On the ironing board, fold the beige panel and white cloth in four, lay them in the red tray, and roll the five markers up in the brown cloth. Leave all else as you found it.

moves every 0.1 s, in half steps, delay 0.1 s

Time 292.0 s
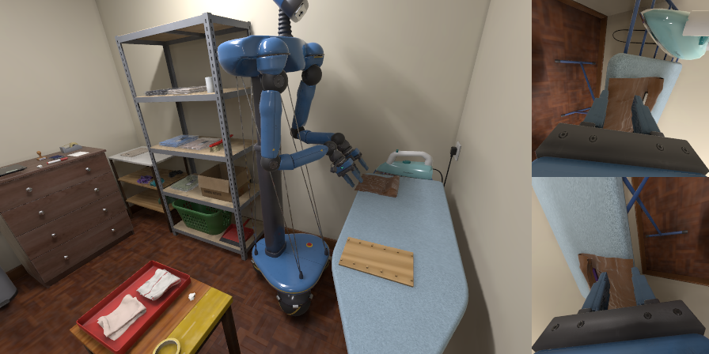C524 R606644522559572465437569536040e495602517 L627644558559573466563432463043e544596643

R486512507484500476500 L488512508485500474500
R488514508484500476500 L488514508485500474503
R491512505489500480500 L489512504487500479500
R494510504493500486500 L492508503490502487500
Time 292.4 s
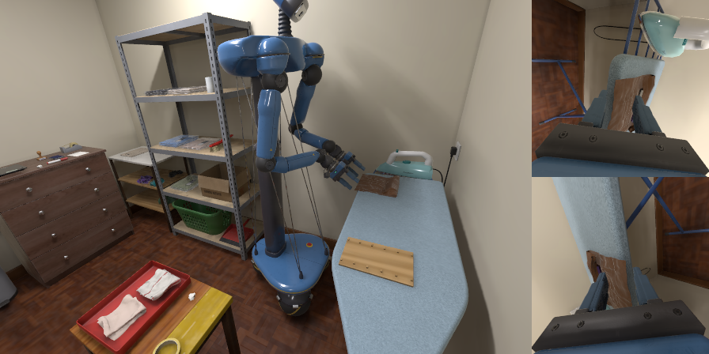C524 R604646524570558458450581529045e491601514 L625646559571558460550419471046e544593650

hold
R500500500499500497500
hold
L500500500
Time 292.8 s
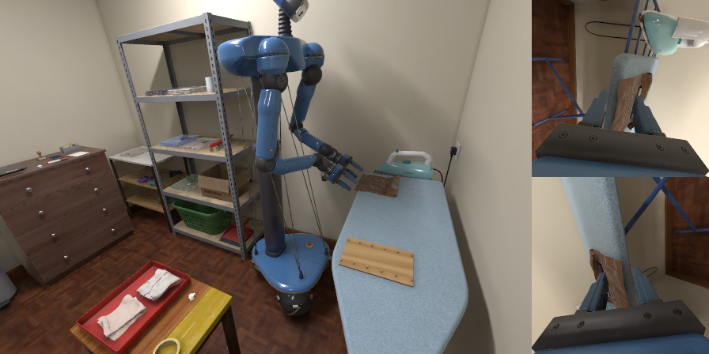C524 R603648524574552457455586526045e491601512 L624647560573552457545415474046e545592653

R500502500
R503504499 L504504500501500498500
R506506496498498499496 L508508497499500497495
R511508494 L511510496499498497500
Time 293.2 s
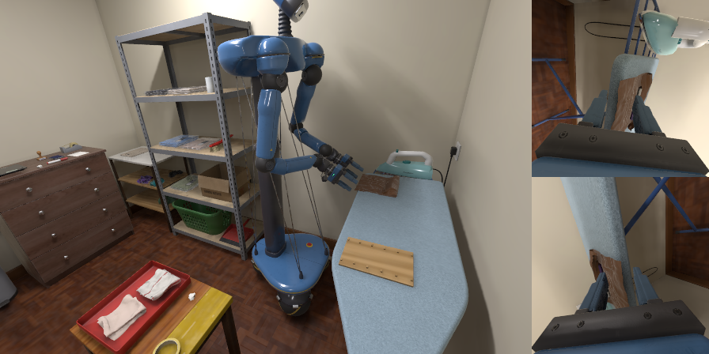C524 R604648524574551457455586525045e491601513 L625648559574551457544414474046e545593652

R514508493499500497488 L513510495499498497488
R515506491 L517508492499500497500
R515506491500500500493 L517506490499500497497
R514504493 L514504493
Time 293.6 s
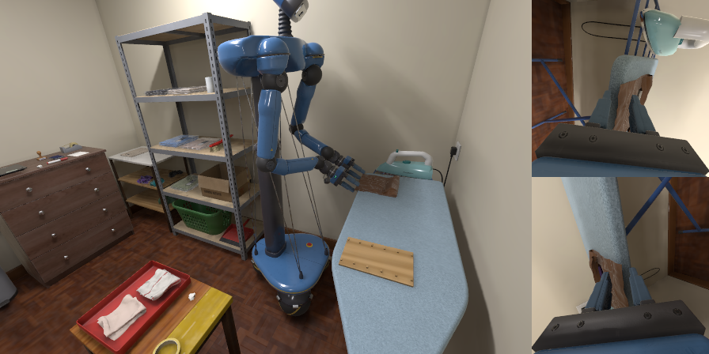C524 R607650522575550457456586525030e493602515 L628650558575550457543413475031e545595648

R509502495 L509502495
R503500497
hold
hold
R500500500500500500490 L500498500500500500490
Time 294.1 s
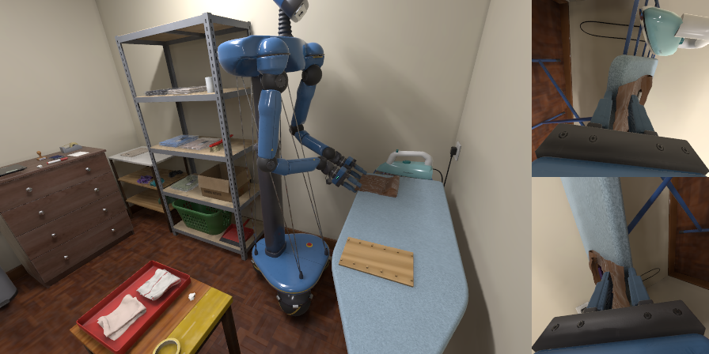C524 R608650521575550457456586525030e493602515 L629650557575550457543413475031e545595647

hold
L500500500
hold
hold
R499500502500500500490 L500500500500500500490
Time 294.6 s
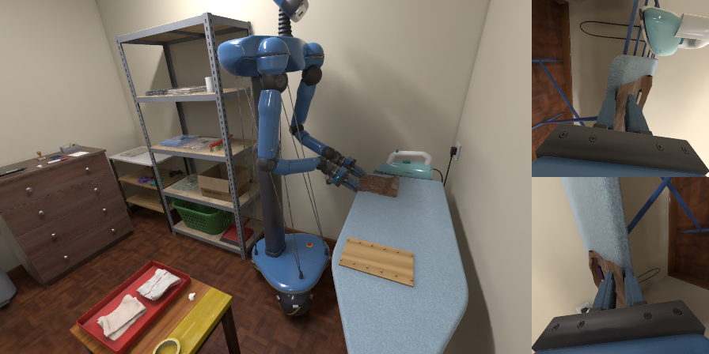C524 R608650521575550457456586525020e493602515 L629650557575550457543413475021e545595647

hold
hold
hold
R501500498500500500491 L503498497500500500489
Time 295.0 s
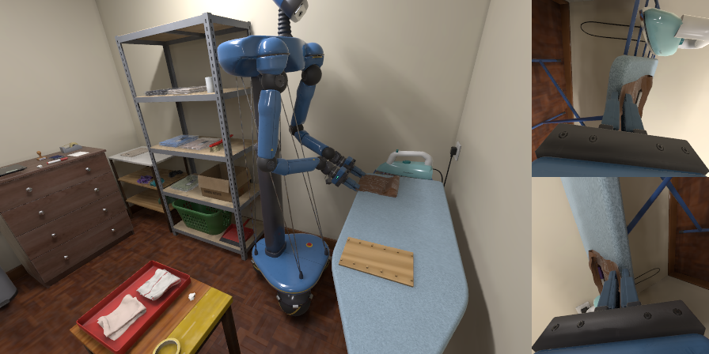C524 R608650522575550457456586525009e493602515 L629650558575550457543413475011e545595647

L503498497
hold
R503500499
hold
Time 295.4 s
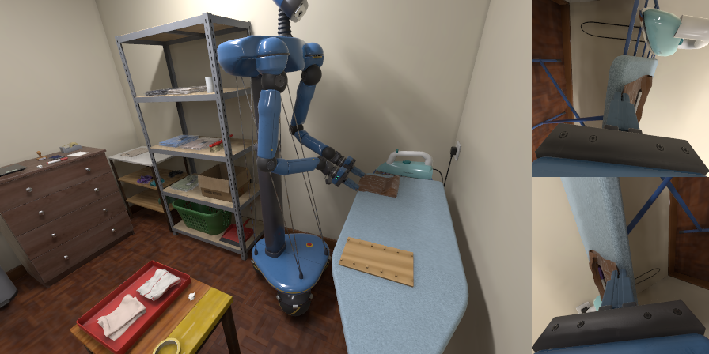C524 R608650521575550457456586525002e493602515 L629650558575550457543413475002e545595647

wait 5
R503502499
hold
hold
R503492499501500503500 L505492498499502502500
R503480499503500503500 L506482496500502504500
R503470499504500506500 L506472496503502508500
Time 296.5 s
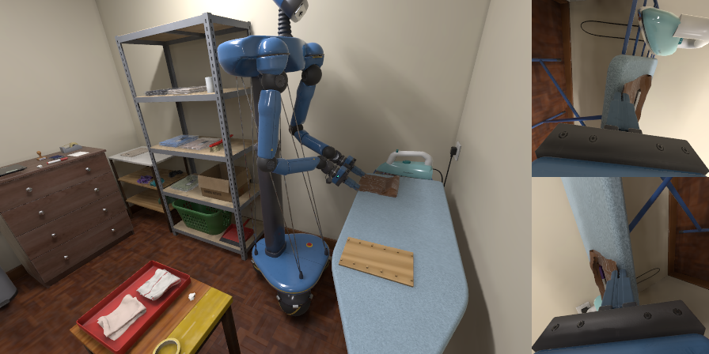C524 R608648521574552457455586526002e493602515 L629648557574551457544414474002e544595647

R503462499505500509500 L505462498505500509500
R509460495505500509500 L509460495507500509500
R515460491505500509500 L515460491507500509500
R520462489507500509500 L518462488506500511500
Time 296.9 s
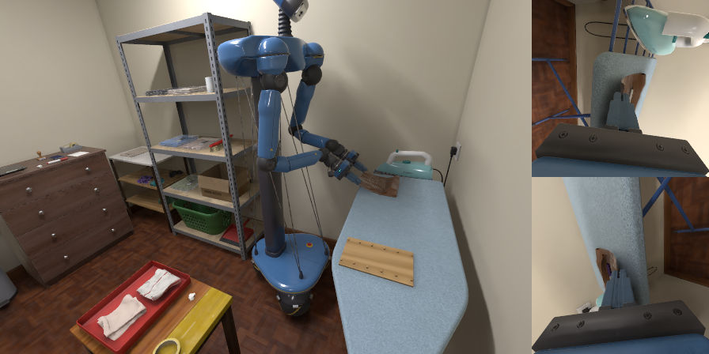C524 R610641521571557459450582528002e493602516 L631641556571557459549418471002e543595645

R523466486506500511500 L521466487506500511500
R524468484506500511500 L523468486506500511500
R524470484506500511500 L523470486506500511500
R526470485506500511500 L526470485506500511500
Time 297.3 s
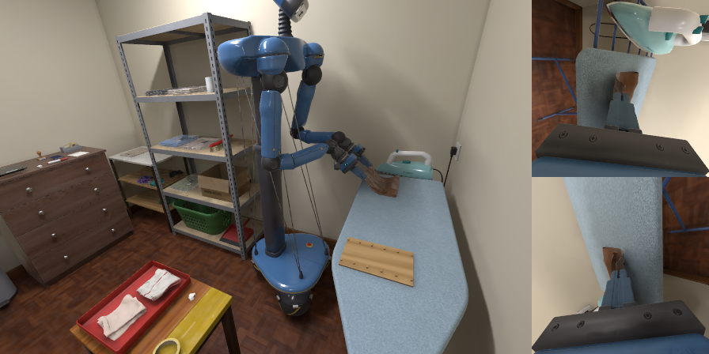C524 R615633517566566463443575533002e500603520 L636633553565566461557425467002e546599636

R527470483508502512500 L529470484508500512500
R529472482507502514500 L529472482508500512500
R532474481507500514500 L532476481508500512500
R534480482508500512500 L533480479509500515500
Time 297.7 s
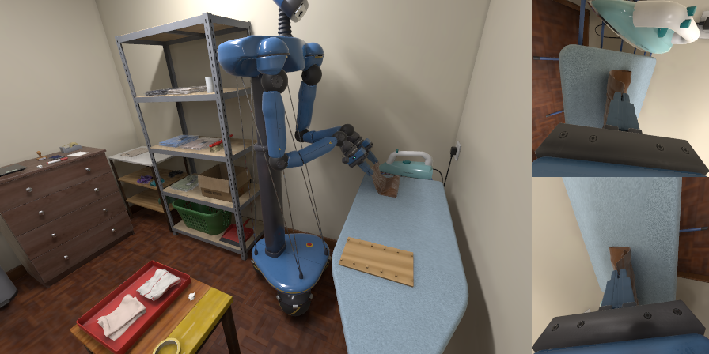C524 R622626513559574466436568537002e511603522 L643626549559573465563432463002e554602625

R532486481508500512500 L533486479509500515500
R533492479509500515500 L535494480509500515500
R535498480508500517500 L535498480509500515500
R535500480508500517500 L535500480509500515500
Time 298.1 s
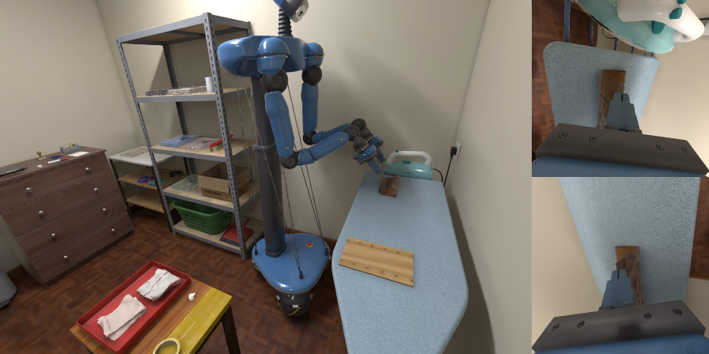C524 R629625509551581471430559540002e521603523 L650625545551581470569441459002e563603616

R535500478510500517500 L535500478511500516500
R537500479511500516500 L537500479510498517500
R537500479509500515500 L537500479510500517500
R535502480508500517500 L535502480510500517500
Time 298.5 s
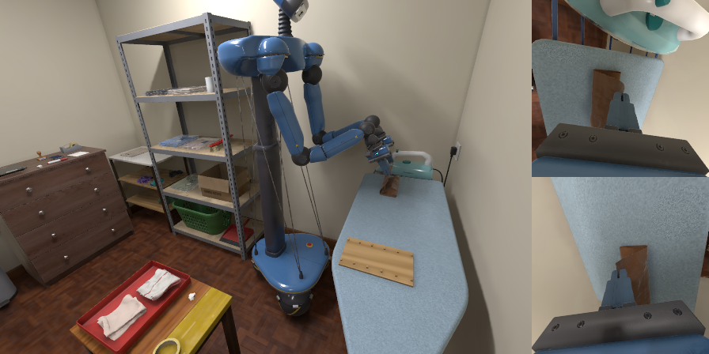C524 R637625505541588477424547544002e535600521 L658625540540588476576453456002e576602605

R533502479510500517500 L533502479509500515500
R532508481510500517500 L530506480509500515500
R532514481509500515500 L529514482510500517500
R529522482509500515500 L529522482510500517500
